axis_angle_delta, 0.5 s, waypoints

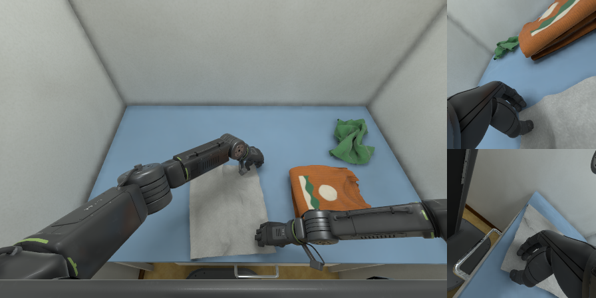R 244 -146 814, 0 -2 -100, 9 100 -2, 26, tips 12 20 104, 18 59 105, 4 59 105, -11 59 102, -23 61 92. L 525 -119 815, 0 0 -100, -41 91 0, 26, tips 13 -21 104, 18 -59 106, 4 -58 105, -11 -59 102, -24 -61 91. Base. Head 0 54. Camera 126 -2 1499, 58 0 -82, 0 -100 0

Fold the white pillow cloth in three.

right position: 0.0 0.0 -0.2; gripper: 2.7; thumb: 0.0 0.0 0.0; index: 0.0 -0.1 0.0; middle: 0.0 0.0 0.0; ring: 0.0 0.0 0.0; little: 0.0 0.0 0.0
left position: 0.0 0.0 -0.5; gripper: 2.6; thumb: 0.0 0.1 0.1; middle: 0.0 0.0 0.0; little: 0.0 0.0 0.0
base: 0.0 0.0 0.0
